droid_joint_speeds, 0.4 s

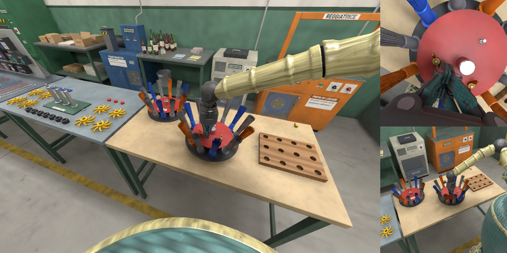R joints 123 14 57 107 116 61 61, 646 87 127, 1 0 -100, 27 -96 0, 0. Torso joints 621. Base. Camera 130 22 627, 72 21 -66, 28 -96 0

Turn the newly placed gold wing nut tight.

[-0.02, -0.16, 0.06, -0.08, 0.04, 0.00, 0.09, 1.00, 0.000, 0.000, 0.000, 0.000]
